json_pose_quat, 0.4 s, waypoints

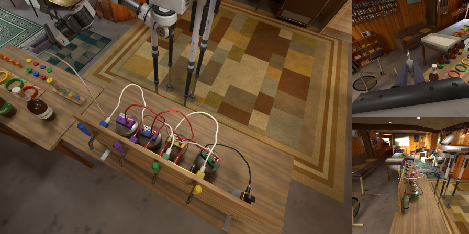R 793 -277 577, 84 -46 -28, -48 -88 0, 16. Base. Camera 1055 448 1085, -44 -17 -88, -45 89 5
{"arm": {"position": [0.793, -0.277, 0.577], "rotation": [0.148, 0.776, -0.196, 0.581], "gripper": 0.016}, "base": [0.000, 0.000, 0.000]}

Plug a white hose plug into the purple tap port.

{"arm": {"position": [0.720, -0.262, 0.607], "rotation": [0.069, 0.792, -0.081, 0.602], "gripper": 0.000}}
